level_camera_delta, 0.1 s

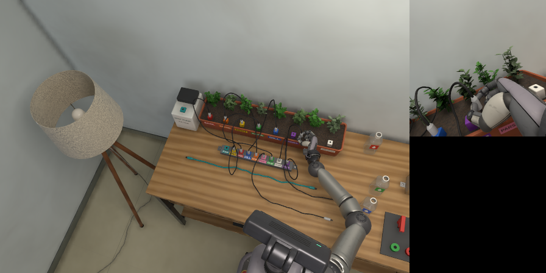R 232 1502 736, -63 28 72, 75 0 66, 2, tips 15 28 90, 15 49 92, 5 38 53, -9 36 46. Base. Camera 2460, -13 89 45, 99 15 0

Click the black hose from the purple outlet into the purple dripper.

R479507521505501504498t501506497i501493496m500500500r500500500 B500500500
